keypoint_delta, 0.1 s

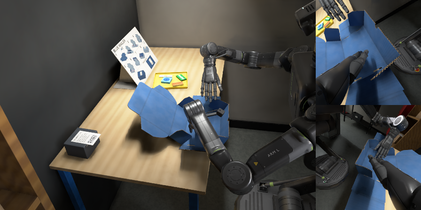R 241 748 1165, 21 98 -3, -29 3 -96, 28, tips 56 104 74, 26 140 101, 4 154 101, -18 145 98, -40 123 85. L 133 822 857, 7 94 -33, -15 -32 -94, 30, tips 55 -104 74, 27 -144 96, 4 -153 102, -18 -145 97, -40 -123 85. Base. Camera 1649, -5 57 82, 100 9 0

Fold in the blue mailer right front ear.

R504503499504500496499498488t501500500i500503496m501500500r500500500l500500500 L501510502502497501498492472t500500500i500501500m498514513r500500500l500500500 B500500500
